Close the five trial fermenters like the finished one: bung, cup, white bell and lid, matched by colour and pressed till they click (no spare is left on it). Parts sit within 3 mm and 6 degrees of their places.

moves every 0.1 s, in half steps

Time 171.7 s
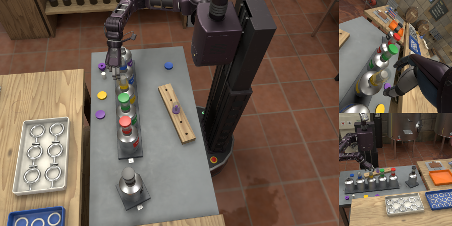C557 R449741463500600500490500400062t513503605i520577606m506577605r492534555l482533550e470709548

R424522568500520500500
R428532573500522500500
R435540574500522500500
R440544576501522502500e520508535
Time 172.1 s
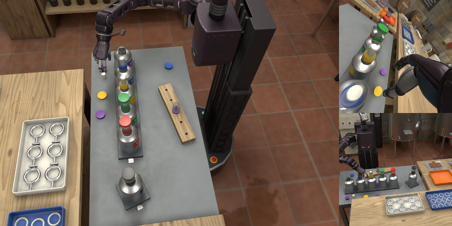C557 R433748478501600499476500403063t513502605i520577606m506578605r492534555l482533550e474712555

R448548577501522502500
R451552580501520502500
R458558581501516502500
R463562581501510502500
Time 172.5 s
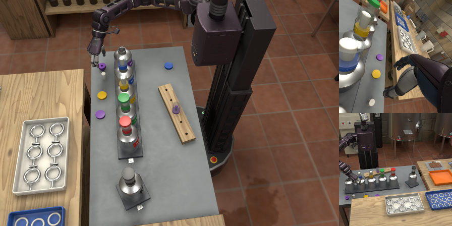C557 R423759495500600500463500407063t513502605i520577606m506578605r492534555l482533550e478715562

R470566578500506500500
R475570575
R479574574
R485578568
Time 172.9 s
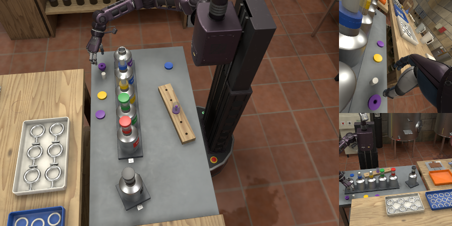C557 R417773511500600499460499408063t513502605i520577606m506578605r492534555l482533550e482721563

R490578555
R497572541
R498556523
R501538511
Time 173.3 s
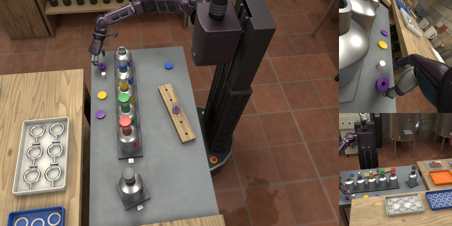C557 R415788520500600499460499408063t513502605i520577606m506578605r492534555l482533550e483727561

R501518502
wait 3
R502498499
hold
hold
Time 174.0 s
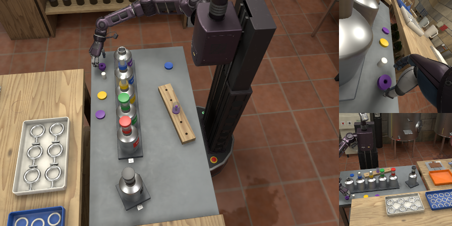C557 R415790521500600500460500408063t513502605i520577606m506578605r492534555l482533550e483728560

R502522499t500504500i500496500m500495500
R502546499
R502550499t500504500m500495500
R502538499t500504500i500496500m500495500
